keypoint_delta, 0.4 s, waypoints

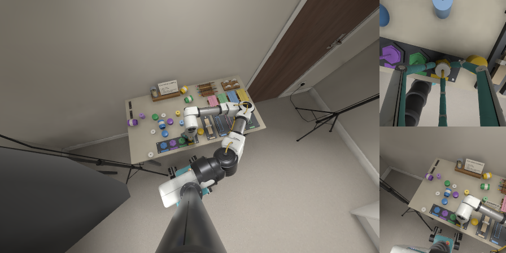R 5 977 281, 0 100 0, 100 0 0, 45, tips 0 -29 199, 25 15 199, -25 15 199. Camera 1017, 0 93 36, 100 0 0

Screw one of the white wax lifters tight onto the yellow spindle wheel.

R500500500532500439469500561t500499500i500500500m500500500
